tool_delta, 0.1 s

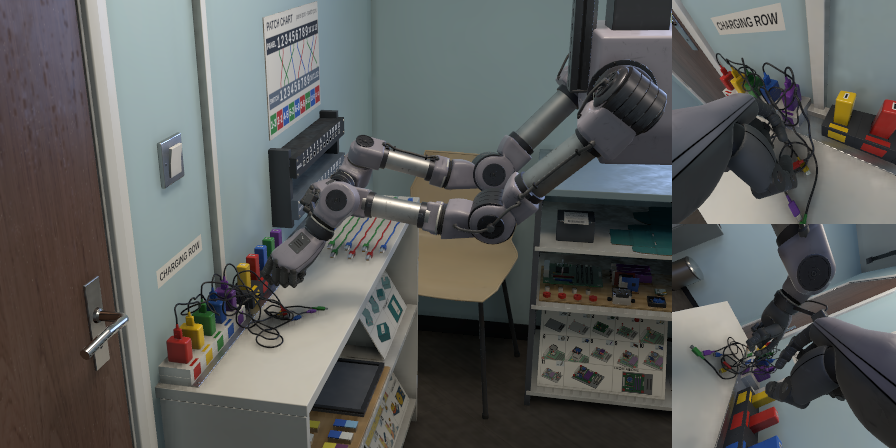R -78 638 1741, -61 69 -39, -5 -52 -85, 6, tips 21 28 125, 22 65 125, 5 34 76, -11 33 67, -26 33 61. L -127 705 1600, -15 94 30, 80 -6 60, 9, tips 16 -30 108, 22 -63 109, 5 -44 74, -11 -40 66, -27 -38 60. Base. Camera 785, -1 34 94, 100 3 0

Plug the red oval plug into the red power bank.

R500500500500500500501t500500500i500500500m500500500r500500500l500500500 L488494535502509491501t500500500i500500500m500500501r500499500l500500500 B500500500
